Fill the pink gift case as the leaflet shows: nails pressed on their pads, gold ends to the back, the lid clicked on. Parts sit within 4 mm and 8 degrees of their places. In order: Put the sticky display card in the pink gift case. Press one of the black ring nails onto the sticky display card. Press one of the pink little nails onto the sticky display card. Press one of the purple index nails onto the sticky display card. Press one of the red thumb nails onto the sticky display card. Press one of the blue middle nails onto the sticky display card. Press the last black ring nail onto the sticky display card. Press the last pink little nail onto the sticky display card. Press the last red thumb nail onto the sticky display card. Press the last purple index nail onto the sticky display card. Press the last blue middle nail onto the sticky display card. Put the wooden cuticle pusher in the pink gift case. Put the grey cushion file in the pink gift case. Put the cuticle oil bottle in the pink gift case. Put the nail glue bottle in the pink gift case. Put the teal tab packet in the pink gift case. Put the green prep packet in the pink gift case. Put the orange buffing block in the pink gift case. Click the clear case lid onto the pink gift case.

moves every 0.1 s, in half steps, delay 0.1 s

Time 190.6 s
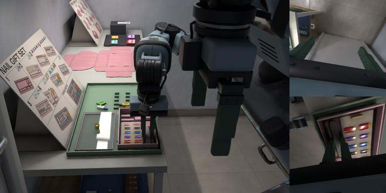C528 R506628430499600500400499494014e523570505 L524553331500600500504500400110e583520287

R506502500
hold
hold
hold
hold
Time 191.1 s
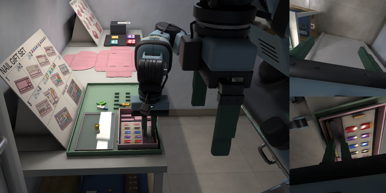C528 R507628430499600500400499494014e523570505 L524553331500600500504500400110e583520287

R498504501
R500504503
R500504506
hold
R500504503500500500500
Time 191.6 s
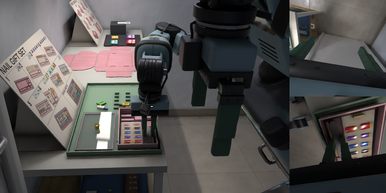C528 R507628431499600500400499494014e523570506 L524553330500600500504500400110e583520287

R500504500
R500504497e499494496
hold
hold
R500502500
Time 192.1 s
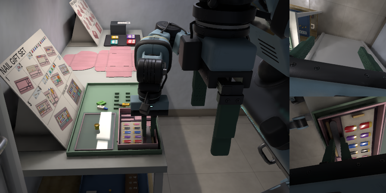C528 R506628431499600500400499494014e523569505 L524553331500600500504500400110e583520287

R501502502
R500504503
hold
hold
hold
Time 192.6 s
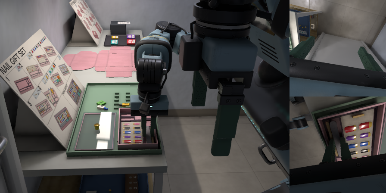C528 R506628431499600499400499494014e523569506 L524553330500600500504500400110e583520287

hold
hold
R503502500
R503504497
R500504494
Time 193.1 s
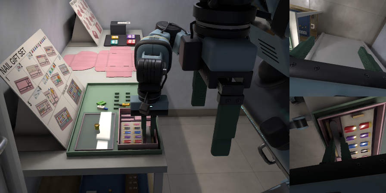C528 R506628431499600500400499494014e523569506 L524553331500600500504500400110e583520287

R502504493
R503504497
R501504502
R501504504
R501504507
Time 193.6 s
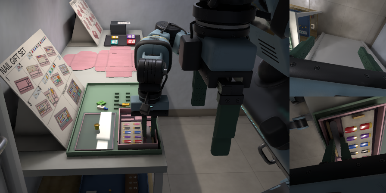C528 R506628430499600500400499494014e523569505 L524553331500600500504500400110e583520287

R501504504
R502504499
R500504494
R502504493
hold
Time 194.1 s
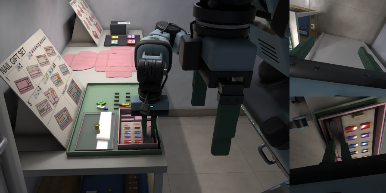C528 R507628430500600500400499494014e523569505 L524553331500600500504500400110e583520287

R502504496
hold
hold
R500504500
R498504504
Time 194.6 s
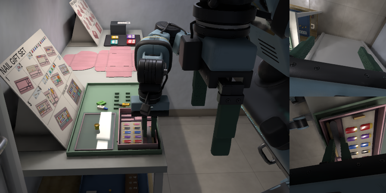C528 R507628430500600500400500494014e523569505 L524553331500600500504500400110e583520287

R498504507
R499504508
R501504504
R502504499
R500504494
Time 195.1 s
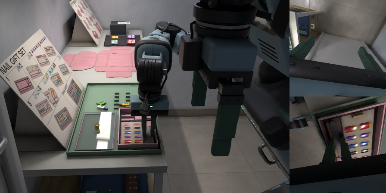C528 R506628431499600500400499494014e523569506 L524553331500600500504500400110e583520287

R499504493
R500504497
hold
R501504502
hold
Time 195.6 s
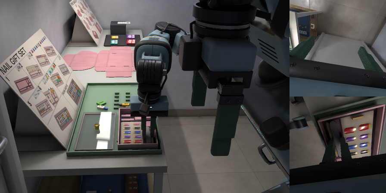C528 R506628430499600500400499494014e523569505 L524553331500600500504500400110e583520287

hold
hold
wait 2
R501504504
hold
R500504506
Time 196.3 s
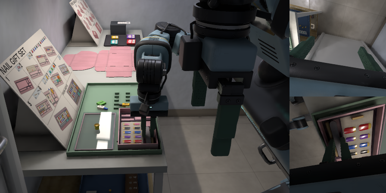C528 R506628430499600499400499494014e523570505 L524553330500600500504500400110e583520287

R498502507
hold
R500502500
R500502494
R501502492
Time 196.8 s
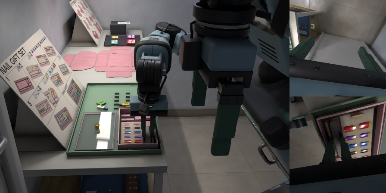C528 R506628431499600500400499494014e523570506 L524553331500600500504500400110e583520287

R501500492
R502500499
R500502506
R499502508
R499502508
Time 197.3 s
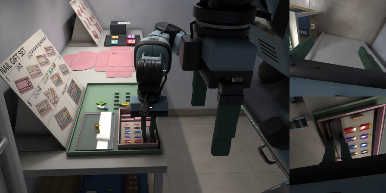C528 R506628430499600500400499494014e523570505 L524553331500600500504500400110e583520287

hold
hold
hold
R500498500
R500496500
R497496500
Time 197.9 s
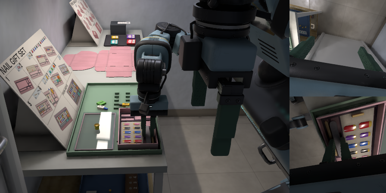C528 R506628431499600500400499494014e523570506 L524553331500600500504500400110e583520287

R495498497
R495502497499502498500
hold
R499502498
R499504498
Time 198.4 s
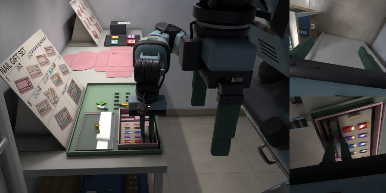C528 R505628431500600499400500495014e523570506 L524553331500600500504500400110e583520287

hold
hold
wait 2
R500500500500500500510
R500502500500500500503
hold
